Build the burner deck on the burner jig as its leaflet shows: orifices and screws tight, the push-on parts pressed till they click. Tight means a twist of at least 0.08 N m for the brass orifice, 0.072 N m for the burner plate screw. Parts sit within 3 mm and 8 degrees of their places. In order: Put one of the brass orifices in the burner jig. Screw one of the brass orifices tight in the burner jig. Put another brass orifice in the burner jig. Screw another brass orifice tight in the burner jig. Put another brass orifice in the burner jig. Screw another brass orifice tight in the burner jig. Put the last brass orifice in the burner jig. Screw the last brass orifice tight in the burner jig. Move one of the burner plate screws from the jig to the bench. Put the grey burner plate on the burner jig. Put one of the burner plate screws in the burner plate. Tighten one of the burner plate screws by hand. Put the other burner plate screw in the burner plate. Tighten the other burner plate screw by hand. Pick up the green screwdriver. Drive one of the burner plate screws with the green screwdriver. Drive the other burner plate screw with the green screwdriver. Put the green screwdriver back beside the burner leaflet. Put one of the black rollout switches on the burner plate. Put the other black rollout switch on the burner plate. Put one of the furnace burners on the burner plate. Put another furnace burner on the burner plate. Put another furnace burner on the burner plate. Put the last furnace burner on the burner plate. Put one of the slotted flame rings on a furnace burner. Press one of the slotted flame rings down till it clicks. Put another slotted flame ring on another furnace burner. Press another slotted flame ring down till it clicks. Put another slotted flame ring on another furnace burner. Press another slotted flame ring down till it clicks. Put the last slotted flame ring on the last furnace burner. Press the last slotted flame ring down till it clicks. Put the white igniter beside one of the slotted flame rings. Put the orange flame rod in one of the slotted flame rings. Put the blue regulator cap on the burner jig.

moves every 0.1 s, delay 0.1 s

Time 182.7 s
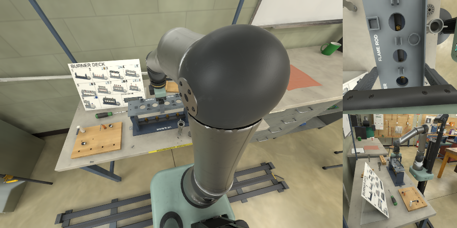C553 R488615353500600500522500402100e517519276

R499508500
R500509500
R500508500
R500508500
R500507500
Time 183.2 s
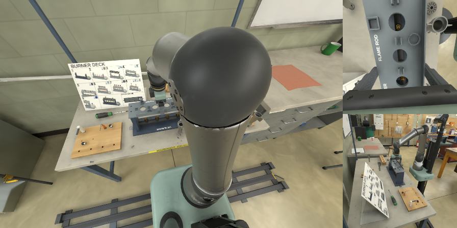C553 R487619354500600500522500402100e514520277

R500503500
hold
hold
R500501500500500500510
hold
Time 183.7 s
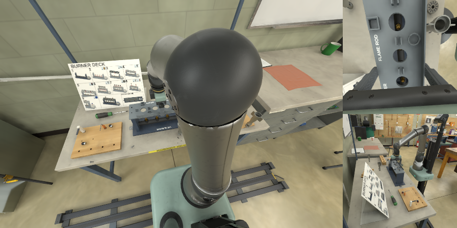C553 R487621354500600500522500402100e513520277

hold
hold
R500491500
R499480499
R497469496500499499500
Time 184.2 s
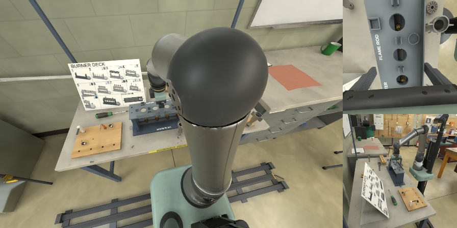C553 R487619354500600500522500402110e514520277

R493463491501496495500
R482469479504490487500
R471481467506485479460
R465496462509483476460
R464507461511483476460e468504484
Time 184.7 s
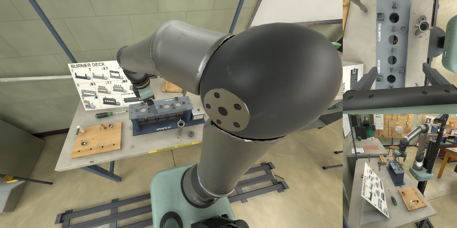C553 R478604342522597510538501408089e522518273

R464516462512483477460
R464522464513483479460
R467529467513484481484
R469534469513486483500
R471540473512487486500
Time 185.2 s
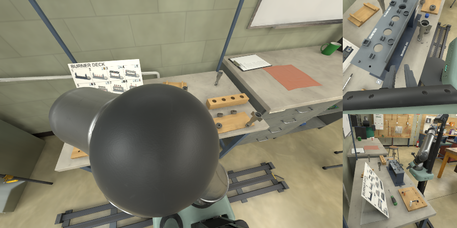C553 R458616322550575544566500425019e500523261

R475545477511488489500e451534465
R481549482509491492500e454537468
R486549487506494495500e461536476
R493539494503497497500
R498526497
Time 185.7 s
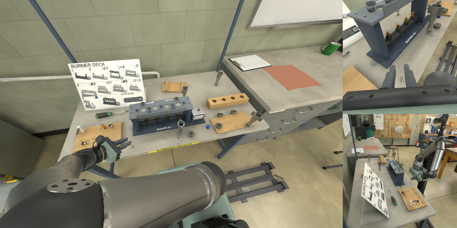C553 R448641312552556564578500437019e474542243

R500512499
R500503500
hold
hold
R500505500
R500512500
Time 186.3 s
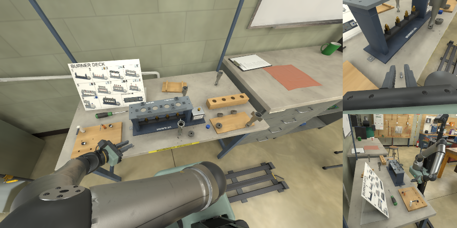C553 R447646311552556565578500437019e469546242

R500518500500501500500
R500520500
R500517500
R500511500
R500506500
